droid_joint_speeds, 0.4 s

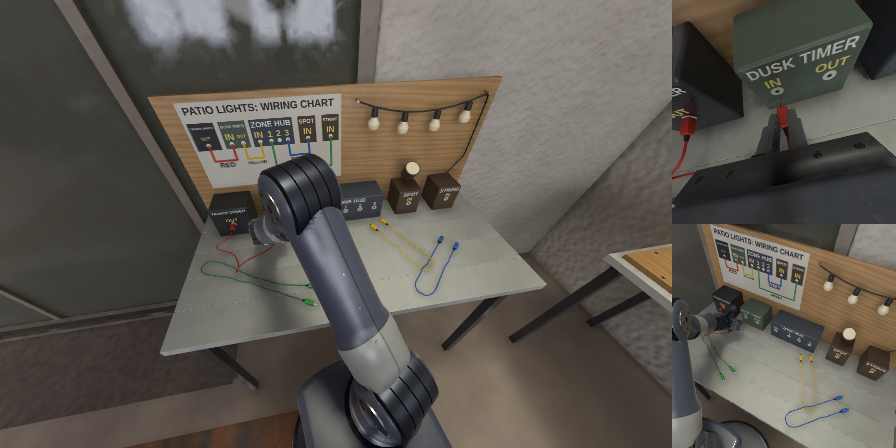R joints -21 44 88 99 -24 102, 653 119 68, 73 -14 -67, -19 -98 0, 14. Torso joints 428. Camera 18 107 660, 67 -24 -70, -35 -94 -1

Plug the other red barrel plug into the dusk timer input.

[0.00, 0.01, -0.02, 0.03, -0.01, -0.02, 1.00, 0.000]
